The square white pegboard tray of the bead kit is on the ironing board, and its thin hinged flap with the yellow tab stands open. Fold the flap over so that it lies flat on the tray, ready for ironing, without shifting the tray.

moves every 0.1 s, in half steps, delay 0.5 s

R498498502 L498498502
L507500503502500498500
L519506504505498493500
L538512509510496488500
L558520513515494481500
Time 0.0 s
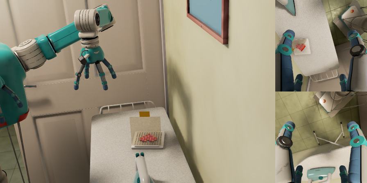C523 R379610491501600500584499554126t500427623i572500623m500572623r428500623e317569454 L451607532500600500415500447126t500573623i573500623m500427623r427500623e455567603

L570526515518492476500
L578528515520492476500
L580528515519492474500
L583530516519492472500
L583530516519492472500
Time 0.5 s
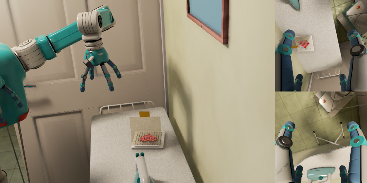C523 R379610491501600500584499554126t500427623i572500623m500572623r428500623e317569454 L457610533506600505416508446126t500573623i573500623m500427623r427500623e455568602

L581530519521492473500
L576528516519492474500
L572526514518492476500e506510476
L557520511515494481500
L538512509509496486500
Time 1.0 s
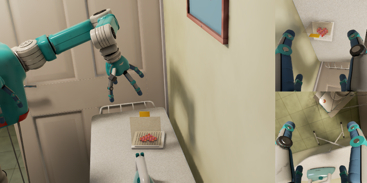C523 R379610491501600500584499554126t500427623i572500623m500572623r428500623e317569454 L479618537528593524426537443126t500573623i573500623m500427623r427500623e457571598

L522506506504498491500
hold
hold
hold
hold
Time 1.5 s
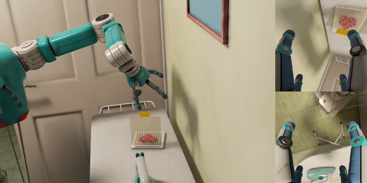C523 R379610491501600500584499554126t500427623i572500623m500572623r428500623e317569454 L498625541544580540440560446126t500573623i573500623m500427623r427500623e459574591

hold
L498496502
hold
L498496502
hold
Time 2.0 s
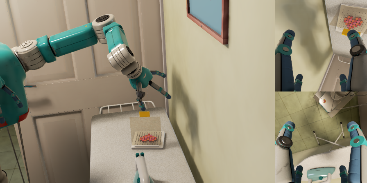C523 R379610491501600500584499554126t500427623i572500623m500572623r428500623e317569454 L500626541546579542442562447126t500573623i573500623m500427623r427500623e460575590

hold
L497512496
L498528492
L501542494
L502544500
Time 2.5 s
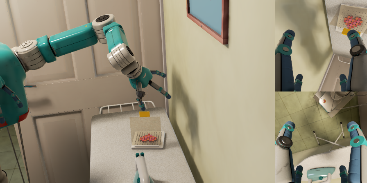C523 R379610491501600500584499554126t500427623i572500623m500572623r428500623e317569454 L500626541546579541442562447126t500573623i573500623m500427623r427500623e460575590

L501534516
L503520534
L508512560
L509512580
L511526588
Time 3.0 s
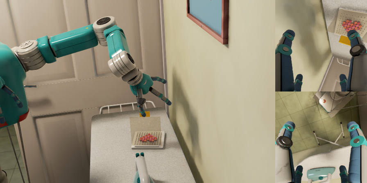C523 R379610491501600500584499554126t500427623i572500623m500572623r428500623e317569454 L500633540546579542442562447126t500573623i573500623m500427623r427500623e460577588

L511542586
L509556576
L508566562
L505566544
L504556530
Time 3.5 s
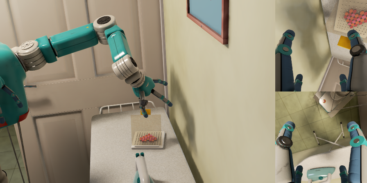C523 R379610491501600500584499554126t500427623i572500623m500572623r428500623e317569454 L502639554546579541442562447126t500573623i573500623m500427623r427500623e459578597

L501542516
L500528508
L499514504
hold
hold
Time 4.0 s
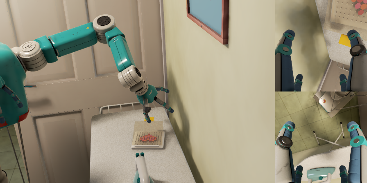C523 R379610491501600500584499554126t500427623i572500623m500572623r428500623e317569454 L505655570546579542442562447126t500573623i573500623m500427623r427500623e457579608

hold
L498500500
L500504500
L500508500
L498508500
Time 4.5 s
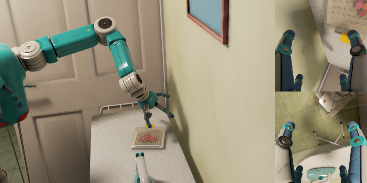C523 R379610491501600500584499554126t500427623i572500623m500572623r428500623e317569454 L505661572546579542442562447126t500573623i573500623m500427623r427500623e457582608

L498508502
L500508502
L500508502
L500510500
L500498502
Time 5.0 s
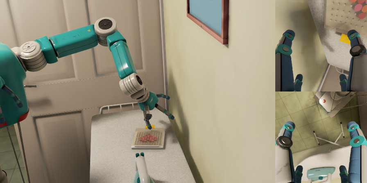C523 R379610491501600500584499554126t500427623i572500623m500572623r428500623e317569454 L505663571546579541442562447126t500573623i573500623m500427623r427500623e458582607

L500496502
hold
hold
hold
hold
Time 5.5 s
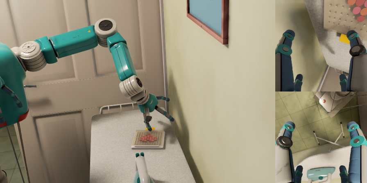C523 R379610491501600500584499554126t500427623i572500623m500572623r428500623e317569454 L505665571545579541442561446126t500571624i573500623m500427623r427500623e458583606

L498480502
L496460501
L490434502
L480416502
L468408504
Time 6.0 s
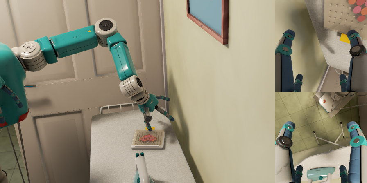C523 R379610491501600500584499554126t500427623i572500623m500572623r428500623e317569454 L505665571546579541442562447126t500572623i573500623m500427623r427500623e458583607

L460414504
L464434505
L472456503
L486476503
hold
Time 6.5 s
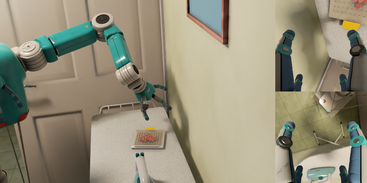C523 R379610491501600500584499554126t500427623i572500623m500572623r428500623e317569454 L502650572546579541442562447126t500573623i573500623m500427623r427500623e455578611

hold
hold
L498498500
hold
hold
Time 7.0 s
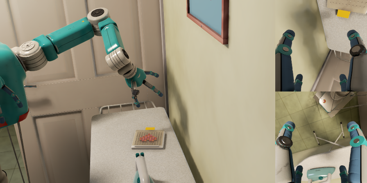C523 R379610491501600500584499554126t500427623i572500623m500572623r428500623e317569454 L495637572546579541442562447126t500573623i573500623m500427623r427500623e451573617

hold
hold
hold
hold
hold
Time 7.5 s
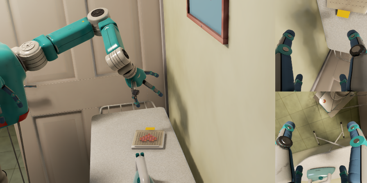C523 R379610491501600500584499554126t500427623i572500623m500572623r428500623e317569454 L495637572546579541442562447126t500573623i573500623m500427623r427500623e451573617

hold
hold
hold
hold
hold
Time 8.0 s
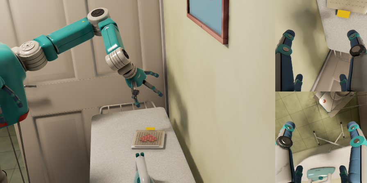C523 R379610491501600500584499554126t500427623i572500623m500572623r428500623e317569454 L495637572546579541442562447126t500573623i573500623m500427623r427500623e451573617

hold
hold
hold
hold
hold
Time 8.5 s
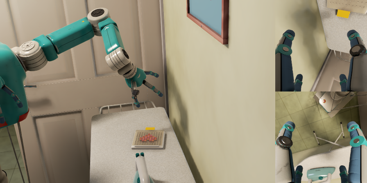C523 R379610491501600500584499554126t500427623i572500623m500572623r428500623e317569454 L495637572546579541442562447126t500573623i573500623m500427623r427500623e451573617

done
